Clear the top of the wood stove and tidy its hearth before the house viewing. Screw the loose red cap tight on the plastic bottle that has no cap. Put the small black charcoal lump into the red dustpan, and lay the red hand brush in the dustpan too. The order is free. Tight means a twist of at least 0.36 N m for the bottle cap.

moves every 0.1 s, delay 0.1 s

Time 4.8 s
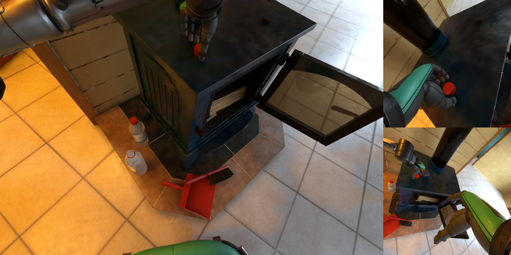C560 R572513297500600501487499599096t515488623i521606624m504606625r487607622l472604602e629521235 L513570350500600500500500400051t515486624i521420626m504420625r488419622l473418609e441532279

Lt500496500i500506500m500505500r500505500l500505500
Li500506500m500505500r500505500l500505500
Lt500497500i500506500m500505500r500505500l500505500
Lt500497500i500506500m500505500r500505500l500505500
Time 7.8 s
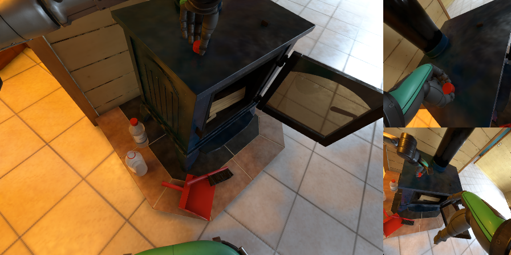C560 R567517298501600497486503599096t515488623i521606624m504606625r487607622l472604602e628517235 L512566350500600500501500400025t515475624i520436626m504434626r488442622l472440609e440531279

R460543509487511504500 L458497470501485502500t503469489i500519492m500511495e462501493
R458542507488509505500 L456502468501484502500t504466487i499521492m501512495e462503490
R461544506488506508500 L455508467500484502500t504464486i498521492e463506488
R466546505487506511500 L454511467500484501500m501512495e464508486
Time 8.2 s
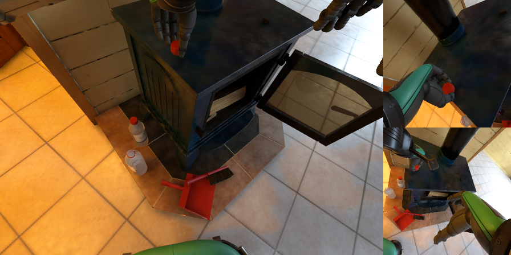C560 R552531300498598482496518598096t515488623i521606624m504606625r487607622l472604602e619488229 L497563338498600502520502402024t515475624i522437626m504435625r488442622l472440609e427530276

R472544502487506514500 L454512468500484501500t504465486e465509483
R477542500488507516500 L455517470499485499500e465511480
R482539498489506517500 L458525476499487496500e465515476
R487538497490506517500 L461535480499488494500e464519472
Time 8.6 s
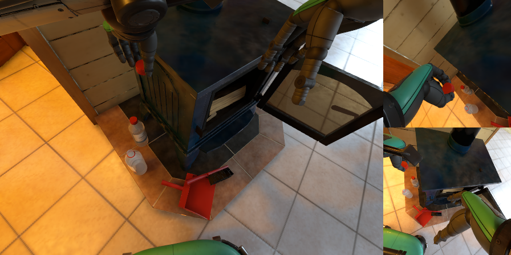C560 R539549300479591465499535593096t515488623i521606624m504606625r487607622l472604602e615485240 L478568326498600502541503409024t515475624i520436626m504434625r488442622l472440609e412534269

R490536497490505517500 L464541483501489492500e466521469
R493535496490505517500 L467544485503488492500e469521468
R495534495490505517500 L470547487503487493500e476520470
R495534493491506517500 L475549489502486495500e485519476
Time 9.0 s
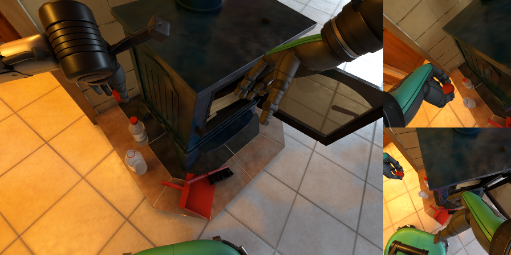C560 R534563299456578455495548587096t515488623i521606624m504606625r487607622l472604602e620496244 L464583319507600505555500417024t515474624i520436626m504434625r488442622l472440609e398542257

R495536491491506517500 L481551492500485497500e495520485
R495539489492507517500 L486554494498484499500e504521494
R495542487492508517500 L490556496496483501500e512523501
R495543484493509516500 L493554498496484502500e517523505
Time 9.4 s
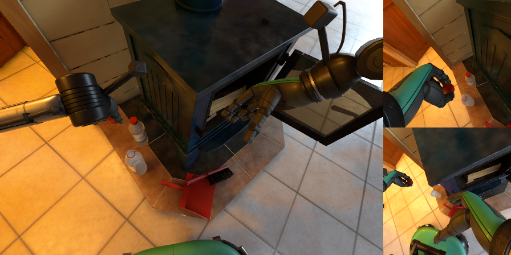C560 R531577295436558450489557581096t515488623i521606624m504606625r487607622l472604602e625512243 L455604315511599508571498430024t515474624i520436626m504434625r488442622l472440609e394550251

R495543481495509514500 L495550499496485503500e519522507
R494542479496510513500 L496546500496486504500e521521508
R494544475498512511500 L497546500496486504500e523521507
R495549469499514510500 L498549500497487504500e525522506
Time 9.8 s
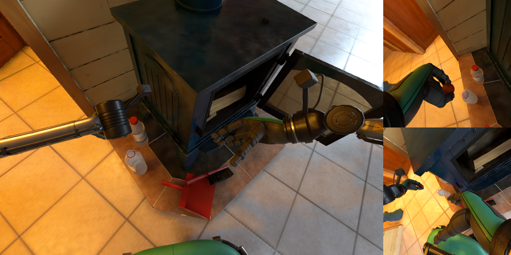C560 R528594289419539456486561578096t515488623i521606624m504606625r487607622l472604602e628525239 L452625315506600503585497447024t515474624i520436626m504434625r488442622l472440609e402559253

R494551465501515508500 L498548499498489503500e524520504
R492551465503517507500e499543473 L498544499498492502500e521518502
R488547472506517505500 L499535500499495501500e517514501
R484545479508516503500e488553469 L500529500e514511500
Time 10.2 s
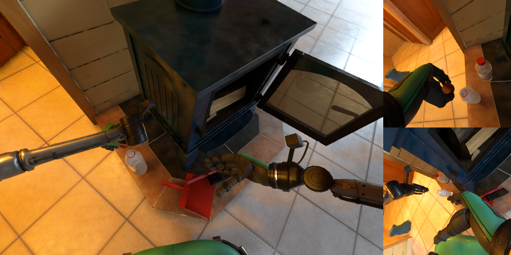C560 R524613277407528474495559581096t515488623i521606624m504606625r487607622l472604602e628539231 L451645314501600500592499461024t515474624i520436626m504434625r488442622l472440609e411567255

R478540489510515502500e481557469 L500523500500499501500e510508500
R474538496512515500500e474557471 L500519500e508507499
R470532506515513497500e468554479 L500513499e505505499
R468527513515512494500e463550483 Lt503466486i500522491m501513494
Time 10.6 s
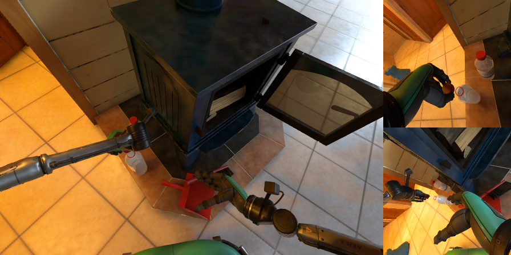C560 R516630273403526499512547587096t515488623i521606624m504606625r487607622l472604602e621561219 L451655314500600499593500463024t515474624i520436626m504434625r488442622l472440609e416571255

R467523517515511493500e459546486
R467521521516511493500e456542491
R465521522516510492500e454539501 L500500500
R463521523515510492500e451536508
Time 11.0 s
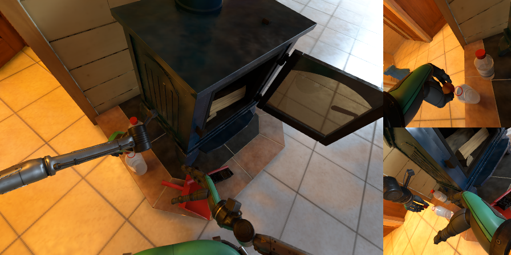C560 R503641280407532520529525592096t515488623i521606624m504606625r487607622l472604602e605581213 L451657314500600500593500463023t514474624i523437626m504434625r488442622l472440609e417572255

R462520523513509493500e449531510
R463518522511507495500
R467515519508505497500
R471513515504503498500
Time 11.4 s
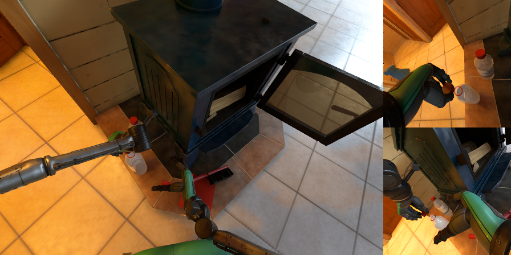C560 R489649290414534538542504591096t515488623i521606624m504606625r487607622l472604602e584593217 L451657314500600500593500463023t514474624i523437626m504434625r488442622l472440609e417572255

R476510511
R481507509 Lt506466487
R489505506
R495502502
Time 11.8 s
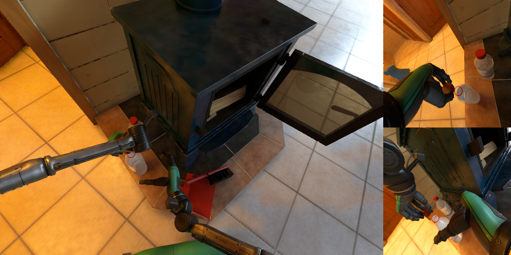C560 R478654296415534541544500590096t515488623i521606624m504606625r487607622l472604602e572597222 L451657314500600499593500463023t514474624i523437626m504434625r488442622l472440609e417572255

R499500500
hold
Lt504473491i497517494m500512496
L500501500t504476492i497516494m500511496
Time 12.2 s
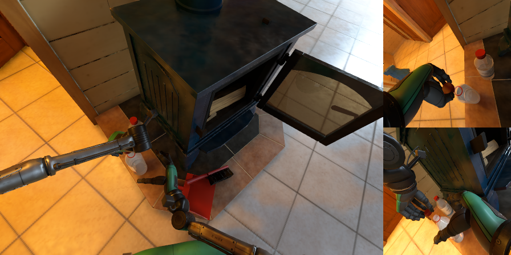C560 R477654297416534541544500590096t515488623i521606624m504606625r487607622l472604602e570598222 L451657314500600500593500463024t515474624i523437626m504434625r488442622l472440609e417572255

L500506501
L500511502m501510496
L500514502
L500515501501500499500
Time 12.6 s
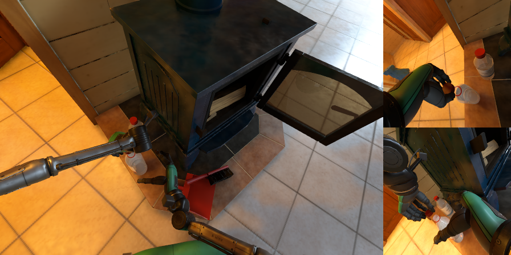C560 R477654297416534541544500590096t515488623i521606624m504606625r487607622l472604602e570598222 L451659315500600499593500463024t517475624i521437626m503435625r488442622l472440609e419572255

L499513500
L500510501t501475492
L500505501
hold
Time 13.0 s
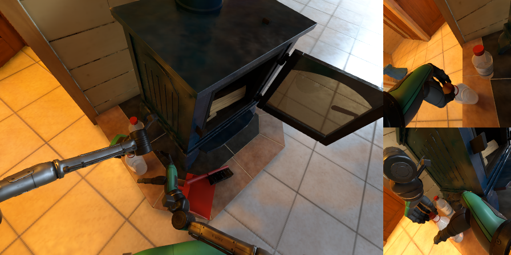C560 R477654297416534541544500590096t515488623i521606624m504606625r487607622l472604602e570598222 L451664315501600500593500463024t517475624i521437626m504435625r488442622l472440609e421574254

hold
hold
L500500499500502500500
L500500499500509500500
